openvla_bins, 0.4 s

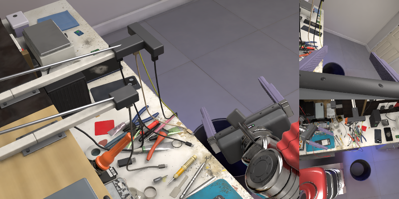R 182 -1 830, -6 -45 89, 86 -48 -19, 128. Camera 1632, -7 -72 -70

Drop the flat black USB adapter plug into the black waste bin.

125 132 133 119 124 127 175
